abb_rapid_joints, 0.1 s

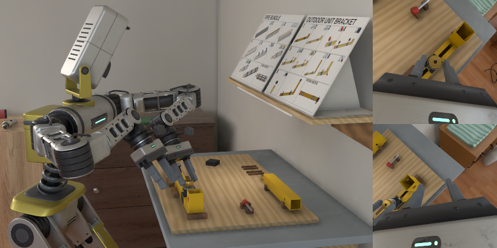R joints 90 51 -80 140 -119 99 92, 398 -174 946, 60 -8 -80, -14 -99 0, 56. L joints 96 32 -99 130 -125 70 75, 402 18 891, 51 -29 -81, -50 -86 0, 43. Torso joints 320. Base. Camera 861 -1573 1431, -27 94 -21, 96 28 -1
T_ROB_R: MoveAbsJ [90.2,51.3,-80.0,140.2,-119.3,99.5,92.2], vmax, fine, tool0;
T_ROB_R: g_MoveTo 56.0;
T_ROB_L: MoveAbsJ [96.3,32.4,-99.2,129.7,-124.6,70.3,75.3], vmax, fine, tool0;
T_ROB_L: g_MoveTo 43.0;
Set_torso [320.1];
Set_base [0.0,0.0,0.0];

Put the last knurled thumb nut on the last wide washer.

T_ROB_L: MoveAbsJ [98.6,34.7,-97.0,130.5,-120.6,71.5,74.1], vmax, fine, tool0;
Set_base [-0.2,-0.1,0.0];
